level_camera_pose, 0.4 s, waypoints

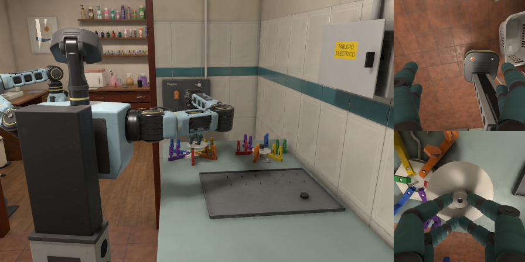R -16 469 1419, 0 100 -1, 29 -1 -96, 17, tips 19 -16 130, 19 17 131, -19 5 127, -19 -6 127. L -635 356 1390, 0 100 0, 100 0 -10, 112, tips 19 66 131, 19 -66 131, -19 -66 131, -19 66 131. Base. Camera 582, 0 28 96, 100 1 0
R496617605500600499529499404017t500500500i500500500m500500500r500500500 L341589597500600500600500490112t500500500i500500500m500500500r500500500 B500500500

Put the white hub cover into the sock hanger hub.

R490620626500600500529500404002t500515494i502475489m500488493r500512493 L341589598500600500600500490112
